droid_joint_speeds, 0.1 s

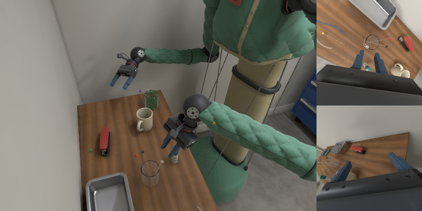R joints -19 7 16 124 51 -53 161, 583 -328 111, 82 37 -43, 22 -91 -35, 110. L joints 33 50 -54 126 38 -81 -112, 636 188 180, 40 -13 -91, 7 -98 17, 31. Torso joints 943. Camera 935 561 852, -41 -60 -69, -83 56 1

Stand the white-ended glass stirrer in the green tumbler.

[0.00, 0.00, 0.00, 0.00, 0.00, 0.00, 0.00, 0.00, 0.00, 0.01, 0.00, -0.01, 0.01, 0.02, -0.01, 0.72, 0.001]
